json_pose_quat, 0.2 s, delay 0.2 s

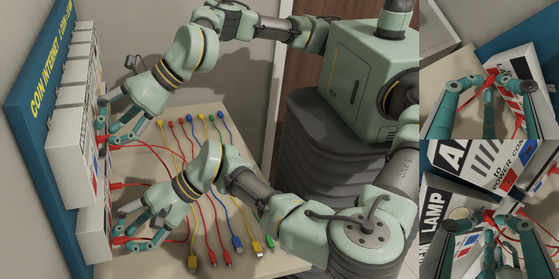R 668 117 1121, 75 4 -65, -65 -5 -76, 25, tips 0 -22 147, 17 10 147, -18 10 146. L 651 249 953, 77 7 -64, 64 5 77, 25, tips 0 23 148, 17 -10 147, -17 -10 147. Base. Camera 556 709 1504, -12 -80 -58, -99 15 0
{"right": {"position": [0.668, 0.117, 1.121], "rotation": [0.300, -0.666, 0.620, -0.288], "gripper": 0.025, "thumb": [0.000, -0.022, 0.147], "index": [0.017, 0.010, 0.147], "middle": [-0.018, 0.010, 0.146]}, "left": {"position": [0.651, 0.249, 0.953], "rotation": [0.287, 0.612, 0.667, 0.314], "gripper": 0.025, "thumb": [0.000, 0.023, 0.148], "index": [0.017, -0.010, 0.147], "middle": [-0.017, -0.010, 0.147]}, "base": [0.000, 0.000, 0.000]}

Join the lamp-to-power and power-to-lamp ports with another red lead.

{"right": {"position": [0.663, 0.117, 1.126], "gripper": 0.024, "thumb": [0.000, -0.020, 0.147]}, "left": {"position": [0.639, 0.247, 0.944], "rotation": [0.340, 0.585, 0.636, 0.371], "gripper": 0.007, "thumb": [0.000, 0.012, 0.147], "index": [0.009, -0.005, 0.147], "middle": [-0.009, -0.005, 0.147]}}
